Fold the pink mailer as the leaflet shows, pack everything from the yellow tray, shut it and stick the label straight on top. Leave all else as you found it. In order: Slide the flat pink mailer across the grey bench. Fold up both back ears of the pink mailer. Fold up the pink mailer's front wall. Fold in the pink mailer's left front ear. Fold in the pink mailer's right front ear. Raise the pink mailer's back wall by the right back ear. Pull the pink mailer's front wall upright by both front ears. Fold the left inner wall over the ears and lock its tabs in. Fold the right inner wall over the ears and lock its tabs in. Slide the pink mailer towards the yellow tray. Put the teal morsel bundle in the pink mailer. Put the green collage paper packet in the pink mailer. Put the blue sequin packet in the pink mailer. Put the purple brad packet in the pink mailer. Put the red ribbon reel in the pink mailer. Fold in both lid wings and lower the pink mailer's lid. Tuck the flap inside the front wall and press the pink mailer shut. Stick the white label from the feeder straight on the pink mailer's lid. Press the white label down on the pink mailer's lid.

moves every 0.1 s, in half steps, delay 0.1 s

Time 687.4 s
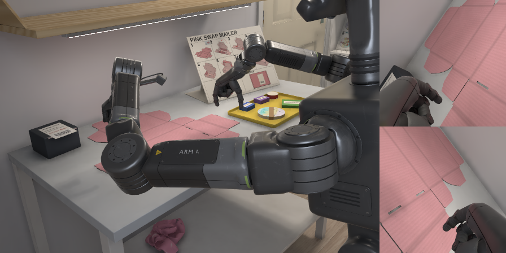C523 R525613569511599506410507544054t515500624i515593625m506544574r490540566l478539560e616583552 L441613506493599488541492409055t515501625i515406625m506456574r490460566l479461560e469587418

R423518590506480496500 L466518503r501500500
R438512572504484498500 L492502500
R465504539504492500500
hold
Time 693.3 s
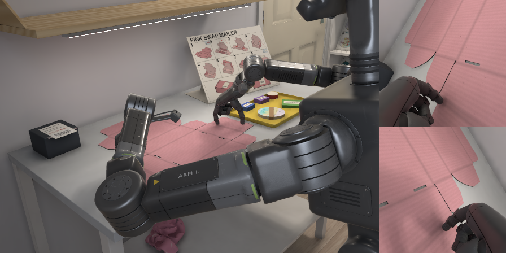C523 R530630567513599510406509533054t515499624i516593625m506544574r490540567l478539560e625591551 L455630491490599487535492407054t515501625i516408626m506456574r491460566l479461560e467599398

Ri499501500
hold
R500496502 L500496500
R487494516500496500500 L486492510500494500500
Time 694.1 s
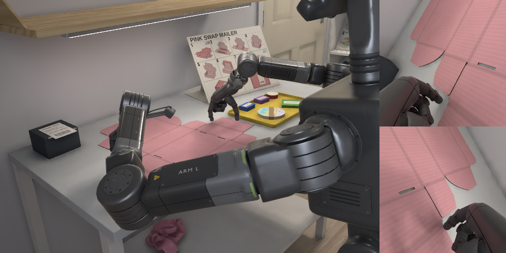C523 R524629575513599510405509528055t515499624i515594625m506544574r490540567l478539560e618589551 L449630495491599486540491409055t515501625i515406626m506456574r491460566l479461560e468598402

R483508521 L496514500
R492514510 L502510498
R498516500502500500500 L504506498i500499499
R506512488 L514506494
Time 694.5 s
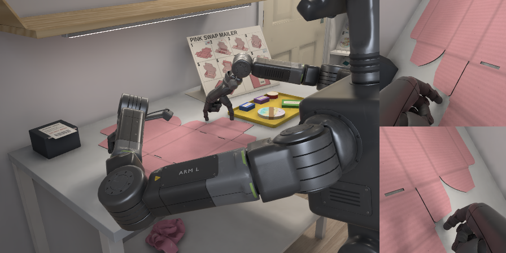C523 R521631578512599511404509528055t515499624i515594625m506544574r490540567l478539560e615590551 L449631495491599487540492409055t515501625i515406626m506456574r491460566l479461560e468599402

R511506476 L526506489
R517506469500502498500 L528504487498504500500
R523504469500504498500i502498501 L520504487498508498500
R527504471498506498500 L514502486498510498500i502503501
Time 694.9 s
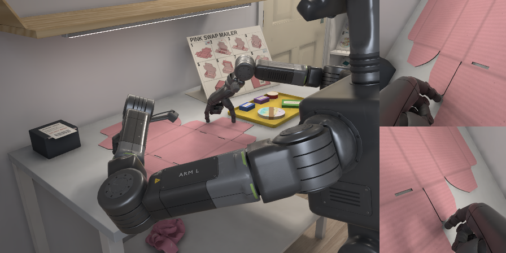C523 R524631574511599511405508529056t515499624i513597625m506544574r490540567l478539560e618591551 L453631493490599488538492408057t515501625i514403624m506456574r491460566l479461560e468599400

R527504471498506498500i503496501 L510502486498510498500i502504502
R525504471498506498500i503494501 L508502490i502505502
R525504471498506498500i503493501 Li502506502
R519504481 Li502506501
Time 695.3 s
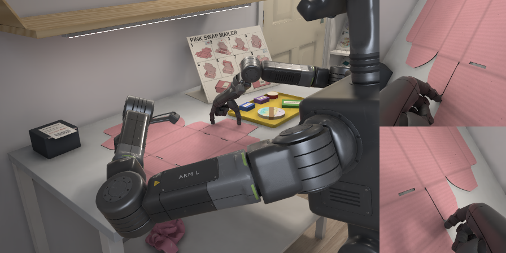C523 R528631569511599511406507533056t515499624i515596625m506544574r490540567l478539560e624592551 L454631492490599488535492406056t515501625i514403625m506456574r491460566l479461560e468599398

Ri502494501 Li502506501
R504504496 Li502506501
R504504496500500496500i501494502
Li502506501
hold
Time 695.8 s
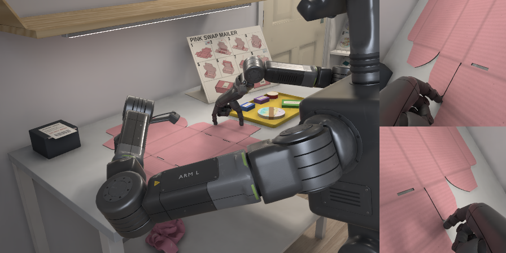C523 R529631568511599511406507534056t515499624i515595625m506544574r490540567l478539560e624592551 L454631492490599488535492406056t515501625i515405625m506456574r491460566l479461560e468599398

Ri501494501 B496500500
Li501506500 B484500500
Ri501493501 B467500500
Li502508501 B454500500
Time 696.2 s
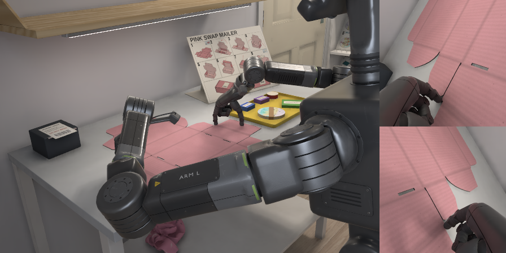C523 R531631566511599511406507534056t515499624i514597625m506544574r490540567l478539560e629591547 L456631490490599489535493406056t515501625i514403625m506456574r491460566l479461560e472599394

Li502508501 B447500500
Ri502492501 Li502507501 B451499500
B461499500
Ri501497500 Li500501501 B478500500
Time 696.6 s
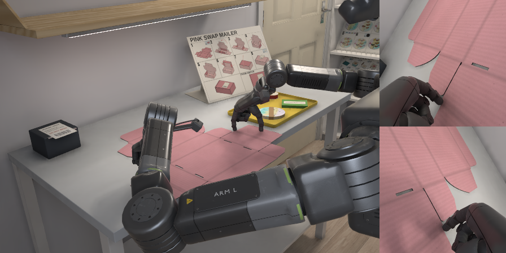C523 R548631550512599511406507534053t515499624i516590626m506544574r490540567l478539560e643592533 L472631474490599488534492406053t515501625i516410625m506456574r491460566l479461560e486600380

Ri501499499 Li500500501
Ri501500499 Li500499501
Ri500501500 Li500498500
Ri500506500 Li499494499
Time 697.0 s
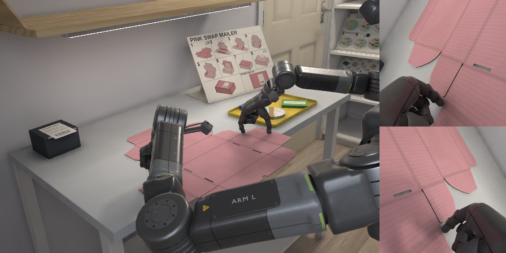C523 R549631548512599511406507534050t515499624i516585625m506544574r490540567l478539560e644592531 L474631472490599488534492406051t515501625i516414627m506456574r491460566l479461560e487599379

Ri499509500 Li499491499
Ri499510499 Li499490499
Ri499510499 Li499491499
R500506500i500509499 Li499492498
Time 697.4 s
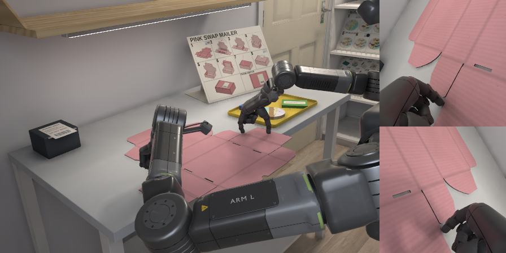C523 R549631548512599511406507534053t515499624i515590626m506544574r490540567l478539560e644592531 L474631472490599488534492406054t515501625i515409626m506456574r491460566l479461560e487599379

Ri500508499 L500506498i500493498
Ri500507499
hold
R498486500500500500500t500505499i500494498 L500486500500500500500t500496500i501507498
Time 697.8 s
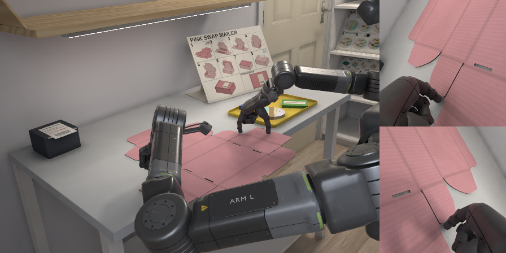C523 R549631548512599511406507534056t515499624i514596625m506544574r490540567l478539560e644592531 L474631472490599488534492406056t515501625i514403625m506456574r491460566l479461560e487599379

R496462500t500510493i500487489 L500462504t500492496i501514489
R488452500498488502500t500514485i501485486 L498452512504512498500t500489488i501516485
R480468499494468506500t501512492i501492497r500500499l501500499 L499468520506530494500t500489484i500506492
R470492501490454510500t500513497i501488499m500500498r500500497l501500498 L497494528510546492500t500493489i500502496
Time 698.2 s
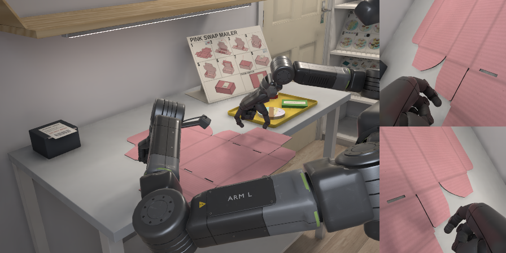C523 R547625548510599510404507528035t516512614i515581613m506544574r490540567l478539560e643590532 L474625474490599490529493405038t516490618i516419612m506456574r491460566l479461560e487597380

R462508505490448510500t500500495i500498495m499500500r500500499l501500500 L495506538512554490500t500495500i501507496m500500499r499500499l500500499
R458512507490446512500t500505495i501493496m500500499r500500499l500500499 L495512542512556490500t500501501i500502497m500501500r499500500l499500500
R458514505490444512500t501512494i502489496m500500497r500501498l500500498 L495514542512554490500t500498499i500501501
R460512505488446512500t500497500i500503500m500500501r500500501l500500501 L495512540514554490500t500494495i500503501m500500498r500500498l500500498
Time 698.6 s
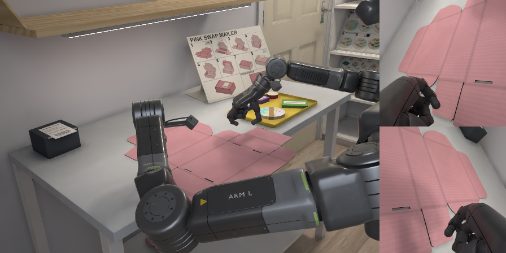C523 R539627549500600505400500492026t516519609i516575612m506544573r490540565l479539559e635593531 L473627482496600500492499400031t516486612i516423609m506457574r490460566l479461560e488599387

R462514505490446510500t500500501i500499498m500500499r500500499l501500500 L493514538512554492500t500490496i501508500m500500497r500500497
R466520507492456508500t500491498i499509496m500500503r500500502l500500502 L491518534510544494500t500493498i501507499m500500497l501499497
R470526511496472506500t500494499i500506498m500500501 L489526530506526496500t500506500i499495499m500500502r500500502l500500502
R480524511498488504500 L491526520504512498500i499492499r500500502l500500502
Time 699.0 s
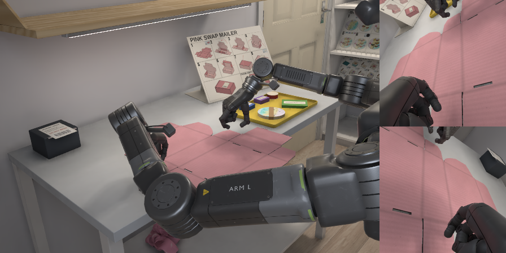C523 R531631550493600496409492460026t516519609i516575609m506544573r490540565l479539559e621594527 L471631491503600507461508408020t516477608i516429610m506457571r490460563l479460557e492599400

R492512504i500503501 Lr500500502
R500502500 Lr500500501
hold
hold
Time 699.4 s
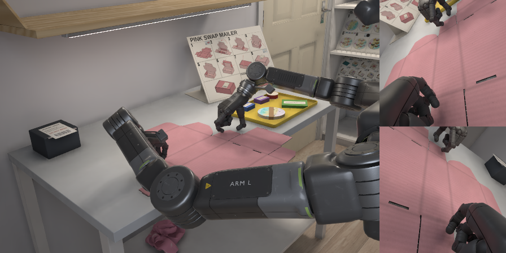C523 R529633552492600496410491458032t516515609i516580609m506544574r490540566l479539560e619595527 L470633492504600508458509410032t516486608i515421609m506457574r490460566l478461559e493599401

L500500498
hold
hold
R502500498
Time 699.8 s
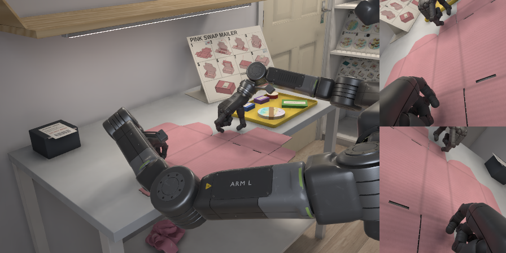C523 R529634552492600496410491458032t516515609i516580609m506544574r490540566l479539560e619595527 L470634492504600508458509410032t516486608i515421609m506457574r490460566l478461559e493599401

hold
hold
hold
R498504494 L502506502
R494512488 L506514504
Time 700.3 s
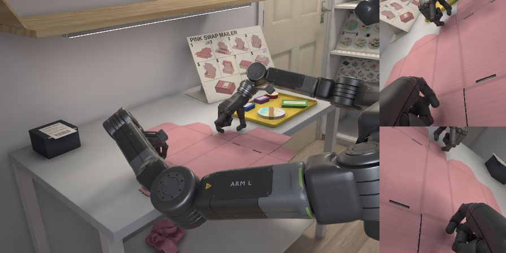C523 R529634552492600496410491458032t516515609i516580609m506544574r490540566l479539560e619595526 L470634492504600508458509410032t516486608i515421609m506457574r490460566l478461559e493599402

R487510482 L512512512
R485500480 L518500515
R485484482 L518484515
R483468483 L518468515500502500500t501497499
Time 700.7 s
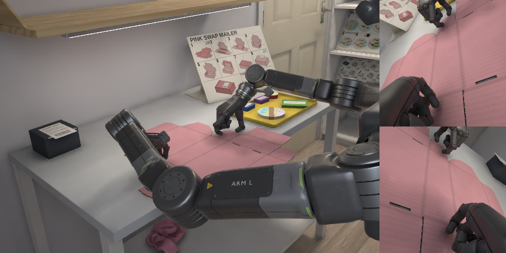C523 R527635550493600497410492458035t514512609i516580609m506544574r490540566l479539560e617595526 L471635494503600508458508409035t514489609i515421609m506457574r490460566l478461559e494599403

R481454481t502504498e490476502 L521454517
R481448475t503506497 L527446519t503494497
R477452471t504508496 L531454523t504492497
R473462469t505508496 L533462527
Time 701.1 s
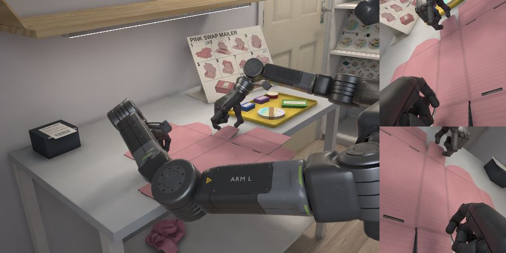C523 R525627548493600497410492458037t512510610i516580609m506544574r490540566l479539560e616591527 L473627496503600507458508410037t512490610i515421609m506457574r490460566l478461559e493595405

R477480473t506508496 L527482521t505492497
R483500483t505507497 Lt506493497
Rt505505498 L510512508
Rt505502499 Lt505497499
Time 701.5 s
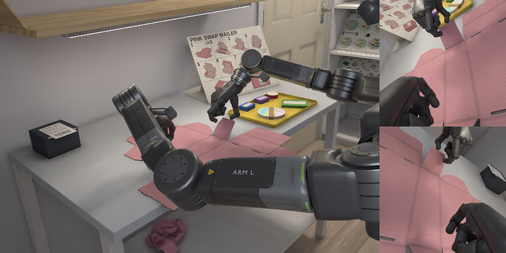C523 R523621545492600497410492458030t515518606i516580609m506544574r490540566l479539560e614588526 L476621498503600507457508410030t514483606i515421609m506457574r490460566l478461559e494593408

Lt505499500
Rt503498501 Lt504501501
Rt502497502 Lt504502502
R486518484498500502500t501501500i500495498 L514518514504498498500t502499500i501505498
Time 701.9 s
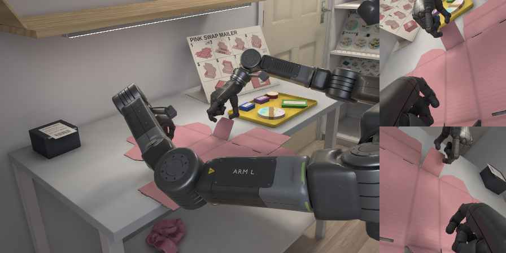C523 R523621546492600497410492458029t516518606i516580609m506544574r490540566l479539560e614588526 L476621499503600507457508410028t516482606i515421609m506457574r490460566l478461559e494593408

R465518471496500508500t500504499i500496499 L527518533510500494500t501496499i500504499r500500499e508512510
R449518458491500518500t501510498i501491498m500500497r500500497l500500498 L542520549520500489500t501490498i501509498m500500497r500500497l501500498
R444530450485500532500t501517496i502486494l501500497 L548530553530500485500t501483496i502514495
R453546457479502541500t501514497i503486494m500500497r500500497 L543544547539500479500t501486497i502514494m500500497r500500497l501500497
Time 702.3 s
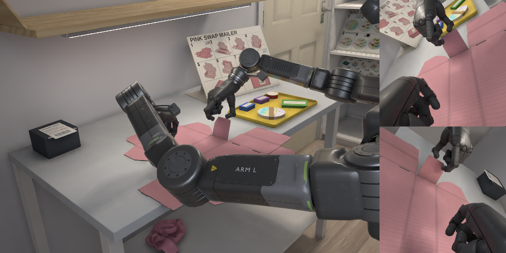C523 R517620539485599493411484458020t517524605i517572607m506544572r490541564l478539559e612593524 L482620504507599515458517411019t517476604i517428607m506456573r490460564l479461558e496597409

R463524459478502549500t501515496i502487494m500500497r500500497l501501497 L541524537547500477500t502485496i503513494m500500497r500500497
R481518465483502541500t501509498i501494499m500500497r500500497 L539520519541498483500t501492498i501506498m500500497r500500497l501500498
R493510476491500524500t502508499i501494500m500500497l500500498 L524510505524498491500t501493499i500506500m500500497r500500497l500500498
Rt502505501i501493498m500500497r500500497l500500498 L510500502510500496500t501497502i500504500m500500497r500500497l500500498
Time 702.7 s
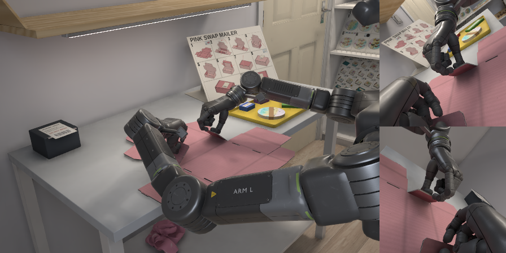C523 R509627533459589481419455463000t517539600i518561605m506544568r490540561l479540555e617606522 L489627512519589541462545419000t517461600i519439604m506456569r490460561l479461556e498610405

Rt501500502i501494498m500500497l500500498 Lt501502504m500500497l500499498
Rt500494504i500498499m500500497r500501497l500501498 L502502500t500506504i500501500m500500497r500499497l500499498
R500502496t500491505i500502501m500500497l500501498 L504502500t500509504i500498500m500500497l500499498
R498514490t499491505i499504501m500501498 L510514502t500509505i499496501m500499498r500499499
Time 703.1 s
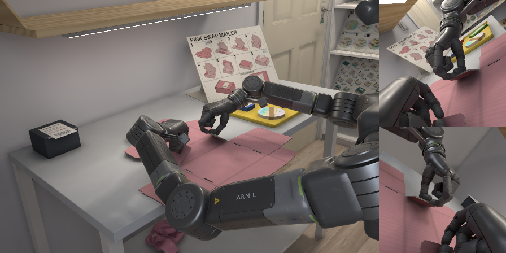C523 R508627532458588480420453463000t518541600i519558606m506544565r490541558l479541553e616606522 L489627513520588542463547420000t518461602i519441606m506456565r490460558l478460553e499610405

R494530484t499492504i499505501r499502499 L516530505t500506503i499496502m500500509r500500508l501501506
R492536484t499492504i499506502m500500506r500499505l500499504 L514536508t500508503i499495502
R494528490t499492503 L510528504t500507503m500500509
Rt500493502m500500506l500499504 L504520500t500507502m500500502r500500502l500500502
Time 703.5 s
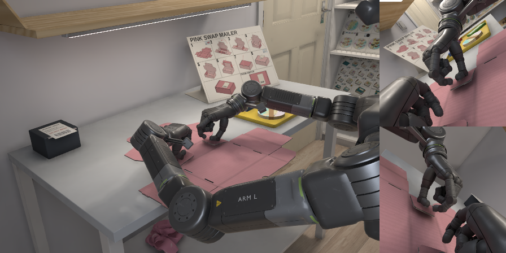C523 R507631530457588480420453463008t517531606i518564607m506544566r490541559l478540554e616609520 L491631514520588543463547420008t517469606i518436608m506457572r490460564l479461558e501612406

R502500502m500500506r500500502 L498500498m500500501r500500501l500500501
Rt502493502r500500502l500500502 Lt502507502m500500501
Lt502507502
Rr500500502
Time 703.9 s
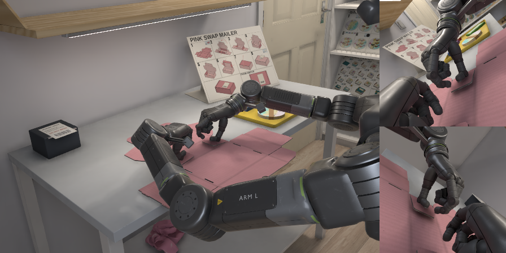C523 R507630530458589480420454463012t518528607i518566608m506544573r490540563l478540557e615608520 L491630514520589542462546420012t518472607i517434608m506457574r490460566l479461559e500611406

Rr500500502l501500502
R504510498r500500502 L502510496
R502522496500500502500 L504522498502500498500t500503500
R502528494l500499501 L506528498t500502500
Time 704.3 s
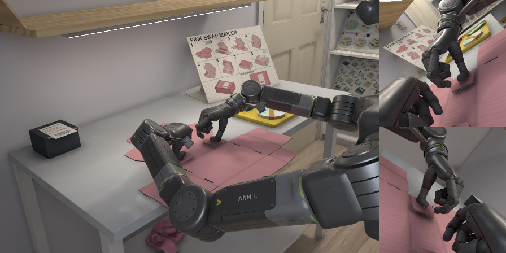C523 R507630530458588480420453463013t517527607i518566608m506544574r490540565l479540559e615608520 L491630514520588542462547420013t517473607i517434608m506457574r490460566l479461559e501612406

R500530496498500502500 L506528500502500498500
R504510504498500498500t501489501i499506499 L498510496498500500500t501510501i499494500
R512476514500500494500t502487501 L486476488494500502500t502511501
R525450529505500482500t502487501i499505500 L471448477482500507500t502513501
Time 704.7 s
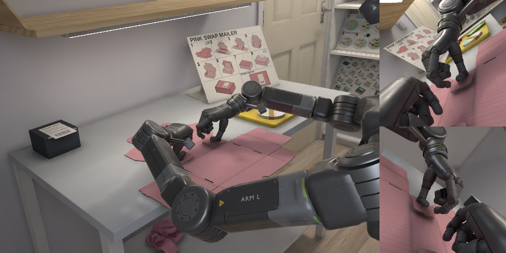C523 R508631530459589481419455462016t516525607i517569608m506544574r490540566l479539560e616608521 L491631513519589541462545419016t516474606i517431608m506457574r490460566l479461559e500611406

R535432539515500468500t500487499i499507500 L461432465466500515500t500513500i499493500
R539424537519500461500t499495499i499506500 L461424461461500519500t499505500
R533420531515502468500t498499501i499507502 L467420467468498515500t498502501i499493501
R521432519507500482500t498502500e482434507 L479432481482500509500t499498500
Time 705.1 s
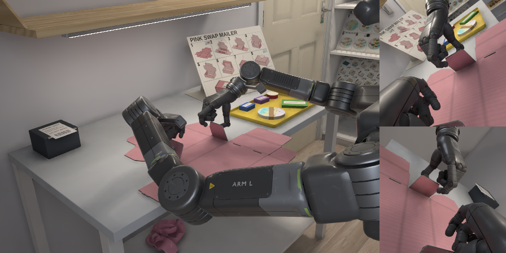C523 R514618538479597490412476459033t517512608i516577607m506544574r490540566l479539560e613592525 L483618507510597521459523412032t517487608i516424608m506457574r490460566l479461559e495595408

R508462510504500492500i500502501 L490462490
Lt500499500
hold
R502496498
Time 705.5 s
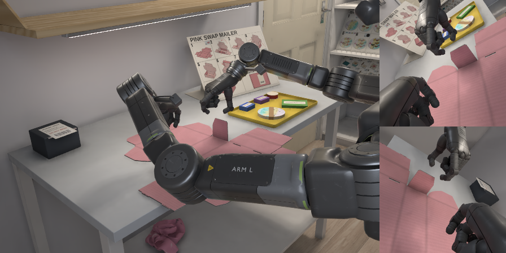C523 R516612540484598492411483459033t515514608i516579609m506544574r490540566l479539560e612587526 L481612505508598516458517411032t516486608i515420609m506457574r490460566l479461559e494591410

hold
hold
R502498496
hold
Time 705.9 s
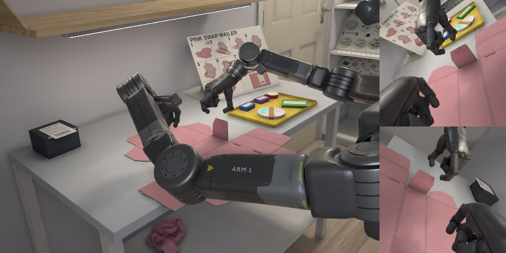C523 R516612540484598493411483459033t515514608i516579609m506544574r490540566l479539560e613587526 L481612505508598516458518411032t516486608i515420609m506457574r490460566l479461559e494591410

R502498498
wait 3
R511488468t500495508i499505508 L528496485504488500500e487520462
R518480439t500492513i499511516 L555496472508476500500
R524476421t499488514i500513514 L573496462510470500500
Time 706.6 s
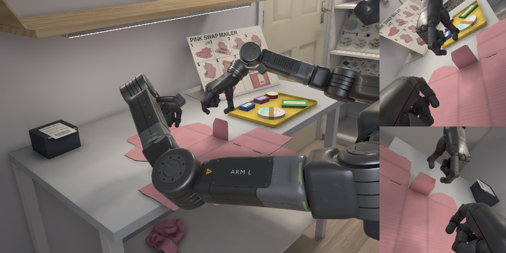C523 R518610535484598493411483459040t515510615i515586618m506544574r490540566l479539560e616588527 L486612503506598518465519408032t516486608i515420609m506457574r490460566l479461559e492595402

R509498416504500490500t500491509i500508507 L585494457512464498500
R489534412509500478500t501495504i500503502 L597494455514460498500
R478566423511500474500t502497502 L608496449516456497500
R480584449507500482500 L614496444518454497500
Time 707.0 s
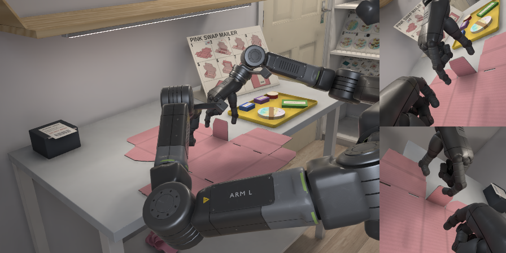C523 R518615518496600498409495458054t516501625i515594625m506544574r490540566l479539560e615590526 L504611494500596528491528404032t516486608i515420609m506457574r490460566l479461559e490603387

R489586476504500492500t499499500 L616502440516456495500
R498578494e500532492 L614514436514464496500
R502560500 L602532431508478498500
R502548500 L592548425
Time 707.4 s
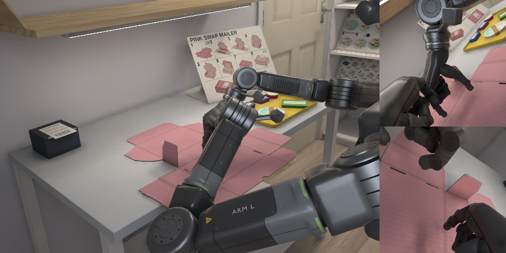C523 R517631516499600500409499458055t515500625i515594626m506544574r490540566l479539560e614596524 L526614482493592537515538409032t516486608i515420609m506457574r490460566l479461559e493612382

R500532498 L574564432
L552578446
L531586469
Ri501501500 L516592486
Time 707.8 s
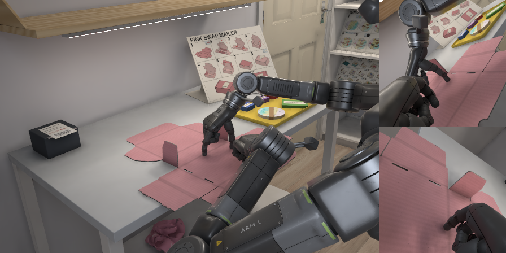C523 R516631515499600500409499458057t515497624i514594626m506544574r490540566l479539560e613596524 L537628471493593537516538409032t516486608i515420609m506457574r490460566l479461559e499622373

Rt500504501 L506570496
Ri501501500 L500538500500500500500
R506530502t500505501
Rt500506501
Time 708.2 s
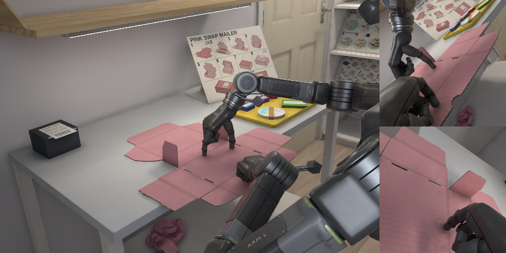C523 R516631515499600500409499458057t515497624i514594626m506544574r490540566l479539560e613596524 L538638470493593537516538409032t516486608i515420609m506457574r490460566l479461559e502627368

Rt500504501i501500500 L500498502
Rt501507501i501495501m500500499r500500499l500500499 L498498504e494494504
Rt501511501i501491501m500500497r500500497l501500497 L485498516
L471494529498498498500
Ri501490501m500500497r500500497l501501497 L469484533492498498500
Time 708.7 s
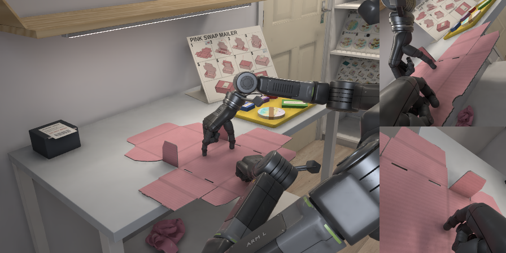C523 R516631515499600500409499458057t515497624i514593626m506544572r490540564l479539558e613596524 L536638472493593537516538409032t516486608i515420609m506457574r490460566l479461559e500625370

Ri501491501m500500497r500500497l501501497 L475470529486498496500
Ri501492501m500500497 L473456527474488495500
Rt500510502i501493501m500500497r500500497l500500498 L467446529466476491500
Rt500509501m500500497r500500497l500500498 L459444537468468491500t498498500
